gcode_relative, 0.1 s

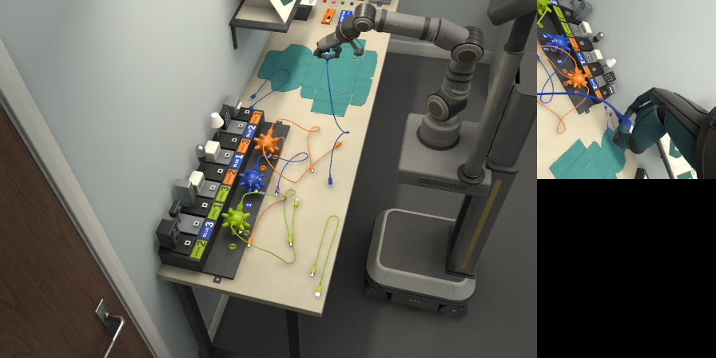R 459 41 399, 5 -30 -95, 99 16 1, 6, tips 14 26 91, 15 51 91, 6 38 53. Base. Camera 175 1431 1491, 23 -60 -77, -96 -28 -7

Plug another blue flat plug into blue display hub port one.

G91 G1 X0.0 Y0.0 Z0.0 A0.0 B0.0 C0.0 S0.0
